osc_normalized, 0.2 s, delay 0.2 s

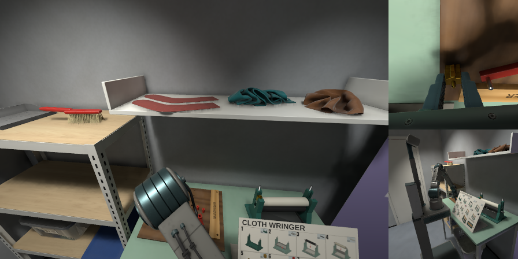R 417 181 43, 6 -42 -91, 99 15 0, 23. Base. Camera 15 161 808, 90 10 -42, 11 -99 0

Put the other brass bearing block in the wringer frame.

[0.026, -0.026, 0.093, 0.009, -0.006, 0.000, 1.00, 0.000, 0.000, 0.000]
